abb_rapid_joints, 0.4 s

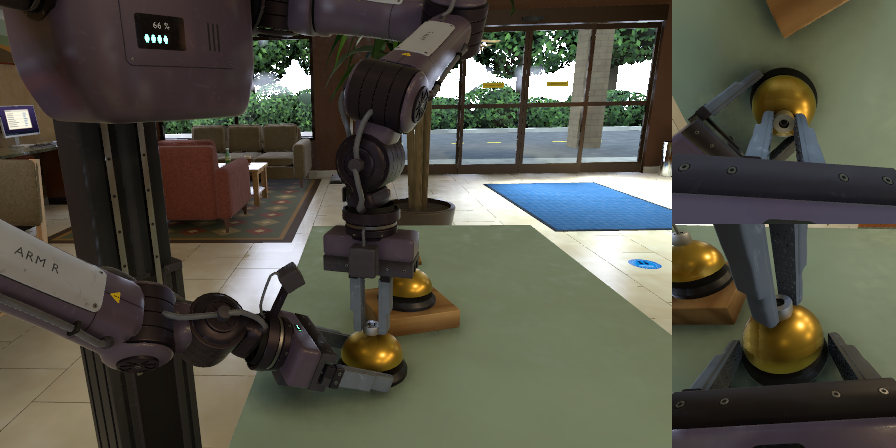R joints 47 34 -121 95 32 -9 -129, 374 62 15, 45 79 -41, 87 -50 0, 92. L joints 81 26 -109 105 -69 -14 98, 380 72 69, 0 0 -100, 94 34 0, 22. Torso joints 864. Base. Camera 694 -385 352, -61 75 -26, 78 63 -2
T_ROB_R: MoveAbsJ [47.1,33.6,-120.7,95.4,31.6,-8.8,-129.1], vmax, fine, tool0;
T_ROB_R: g_MoveTo 92.0;
T_ROB_L: MoveAbsJ [80.9,25.6,-109.4,105.2,-69.4,-14.3,98.5], vmax, fine, tool0;
T_ROB_L: g_MoveTo 21.5;
Set_torso [864.4];
Set_base [0.0,0.0,0.0];

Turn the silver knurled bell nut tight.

T_ROB_R: MoveAbsJ [47.1,33.6,-120.7,95.4,31.7,-8.6,-129.0], vmax, fine, tool0;
T_ROB_R: g_MoveTo 82.2;
T_ROB_L: MoveAbsJ [87.0,23.1,-117.2,106.0,-63.1,-10.5,46.1], vmax, fine, tool0;
T_ROB_L: g_MoveTo 0.0;
Set_base [-0.2,0.0,0.0];
